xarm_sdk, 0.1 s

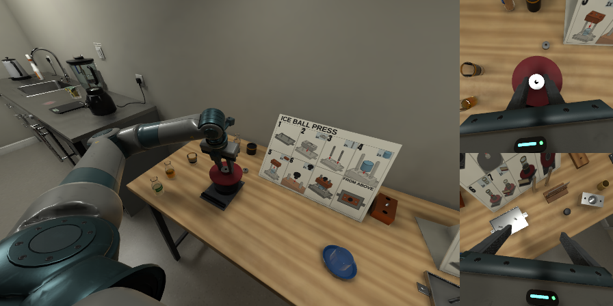R 427 -504 212, 28 -20 -94, -59 -81 0, 128. L 541 336 108, 32 5 -95, 16 -99 0, 39. Base. Head 33 38. Camera 127 47 579, 66 43 -61, 54 -84 0
right.set_servo_cartesian([427.3, -504.3, 211.7, -179.8, -20.1, -36.4])
right.set_gripper_position(850)
left.set_servo_cartesian([541.3, 336.0, 107.5, 179.9, -18.8, 9.3])
left.set_gripper_position(256)
base.move(0.0, 0.0, 0.0)
head.move(33.0, 37.6)

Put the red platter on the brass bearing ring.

right.set_servo_cartesian([427.2, -504.2, 211.8, -179.9, -20.1, -36.4])
left.set_servo_cartesian([540.9, 335.8, 96.5, 179.9, -18.8, 9.3])
left.set_gripper_position(204)
